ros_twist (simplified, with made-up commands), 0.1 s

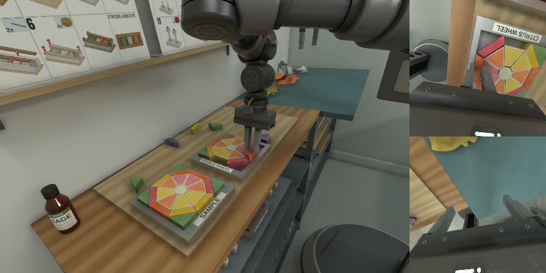R 545 -252 274, 0 0 -100, 0 -100 0, 110. L 355 387 67, -3 15 -99, 98 22 1, 16. Base. Camera -9 827 420, 71 -52 -47, -63 -77 -10

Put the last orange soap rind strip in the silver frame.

right_twist: {linear: {x: 0.000, y: 0.000, z: 0.000}, angular: {x: 0.00, y: 0.00, z: 0.00}}
right_gripper: {position: 0.110}
left_twist: {linear: {x: 0.008, y: 0.000, z: -0.016}, angular: {x: 0.00, y: 0.00, z: 0.00}}
left_gripper: {position: 0.014}
cmd_vel: {linear: {x: 0.000, y: 0.000}, angular: {z: 0.00}}
